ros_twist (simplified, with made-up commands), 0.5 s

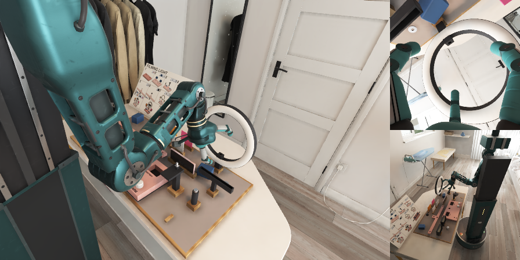R 215 424 191, 22 69 -69, -18 72 67, 123, tips 0 -69 153, 61 35 153, -61 35 153. Base. Camera 320 -186 595, -24 83 -51, 94 34 11

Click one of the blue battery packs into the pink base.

twist: {linear: {x: -0.003, y: 0.007, z: -0.020}, angular: {x: -0.32, y: -0.19, z: 0.60}}
gripper: {position: 0.087}
thumb: {thumb_x: 0.000, thumb_y: 0.024, thumb_z: 0.000}
index: {index_x: -0.032, index_y: -0.019, index_z: 0.000}
middle: {middle_x: 0.032, middle_y: -0.019, middle_z: 0.000}
cmd_vel: {linear: {x: 0.000, y: 0.000}, angular: {z: 0.000}}
